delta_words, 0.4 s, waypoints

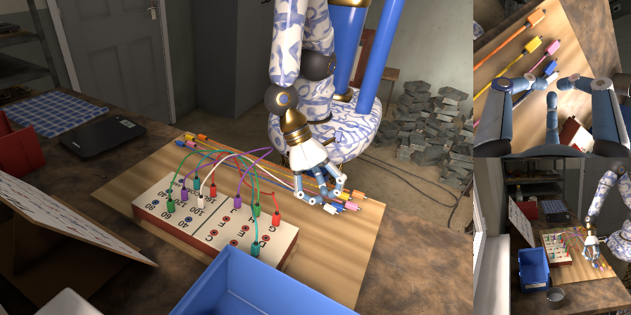R 222 477 523, 46 80 -37, -22 -30 -93, 17, tips 0 -17 133, 14 8 132, -14 8 133. Base. Camera 521, 2 58 82, 100 -3 0

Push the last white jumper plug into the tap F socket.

R up 6 away 1 tipaway 1 ccw 16 tipleft 10 open 1i500500500m500500500 B500500500
